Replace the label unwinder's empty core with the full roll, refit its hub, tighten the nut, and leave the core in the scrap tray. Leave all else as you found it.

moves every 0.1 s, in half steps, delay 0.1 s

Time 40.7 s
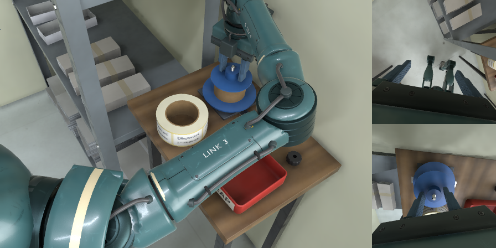C551 R526657418500600500580500439041e537605343 L390614400500600500599500485110e324571366

hold
hold
R500492500
R500476500
R500448500
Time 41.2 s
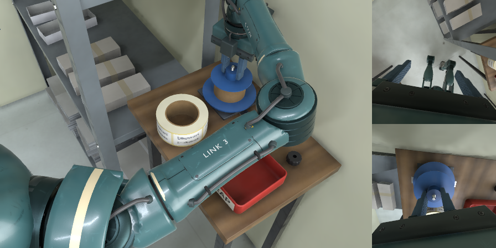C551 R526656418500600500580500439031e537605343 L390614400500600500599500485110e324571366

R500420500
R506414492
R512428479
R528464459e516486463
R547502435
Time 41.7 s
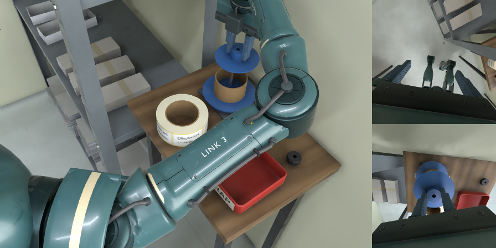C551 R528639415500600500580500439031e536599342 L390614400500600500599500485110e324571366

R559536422
R559556419
R555566424
R552572429
R544564440
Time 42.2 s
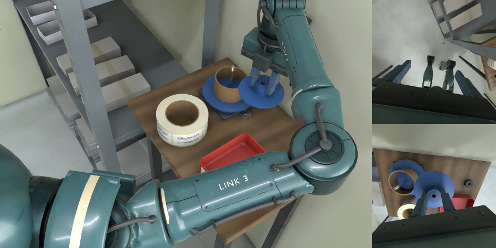C551 R542650395500600501580500439031e546607323 L390614400500600500599500485110e324571366

R530546457
R516524477
hold
R501502498
hold
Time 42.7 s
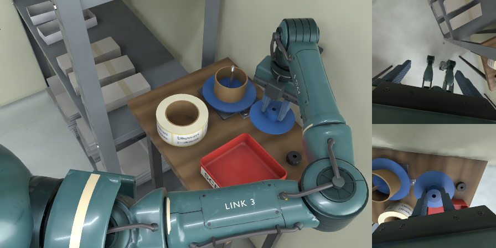C551 R548659388500600500580500439031e549614313 L390614400500600500599500485110e324571366

hold
R500516500
R500534500
R501550498
R500556500
R500548500
